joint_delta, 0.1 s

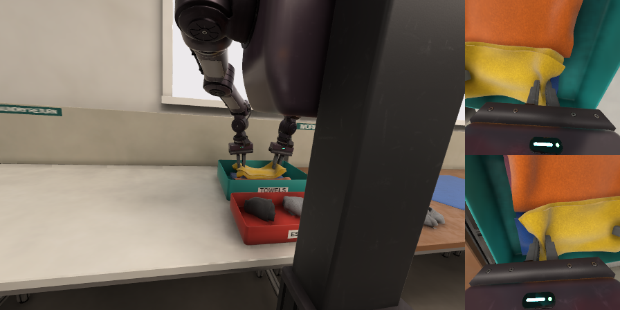R joints 72 26 -93 52 -64 -1 114, 613 -195 901, 8 14 -99, -1 99 14, 11. L joints 72 -9 -96 22 -65 0 122, 614 -14 900, 7 -13 -99, 1 99 -13, 12. Torso joints 861. Base. Camera -339 248 1191, 95 -21 -23, -20 -98 7

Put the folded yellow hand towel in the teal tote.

R493476490461506504489495 L506426267416565704599495 T499
